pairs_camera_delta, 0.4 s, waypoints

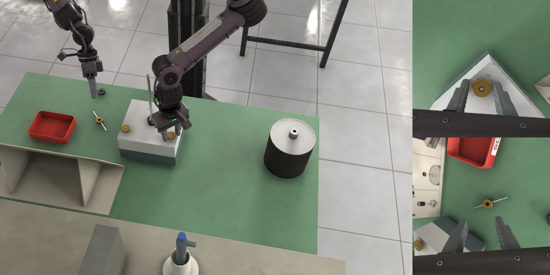R -405 -161 1537, 7 91 40, -22 -38 90, 44. L -116 -9 1412, -4 59 81, -84 42 -34, 38. Base. Camera 2025, 4 -60 -80

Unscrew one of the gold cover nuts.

R: position x=+0 y=+0 z=+0 | L: position x=+0 y=+0 z=+0 rotation rx=-1.9 ry=+29.6 rz=+40.7 | base forward=+0 left=+0 turn_left=+0.0
